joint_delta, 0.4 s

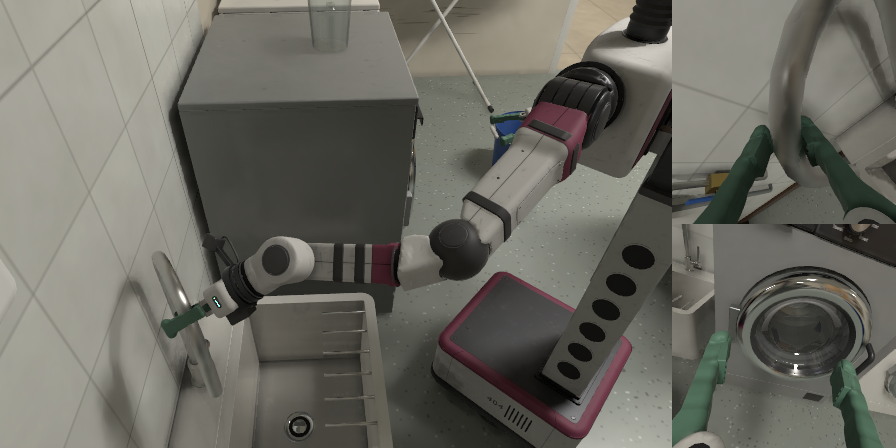R joints -16 32 74 -53 55 -117, 374 -301 633, 70 66 -28, 70 -71 4, 100. L joints -4 68 63 27 -30 -162, 377 781 769, 53 66 -54, 41 -75 -52, 23. Torso joints 576. Camera -112 939 1385, 50 -54 -67, -73 -68 -1

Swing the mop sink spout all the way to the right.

R499500499502500498500 L356541679394456786498
